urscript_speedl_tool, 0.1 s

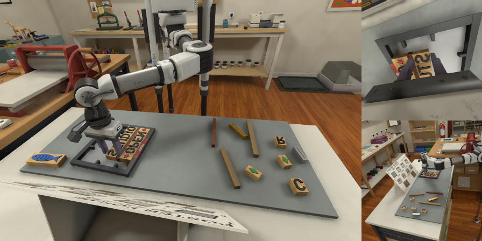R -255 422 415, 0 100 0, -97 0 25, 45. Base. Camera 469, -2 59 81, 100 4 0

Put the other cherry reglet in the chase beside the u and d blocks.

speedl(in_tool([-0.022, -0.029, -0.119, 0.00, -0.01, -0.26]), a=5)
rq_move(150)
set_base([0.000, 0.000, 0.00])
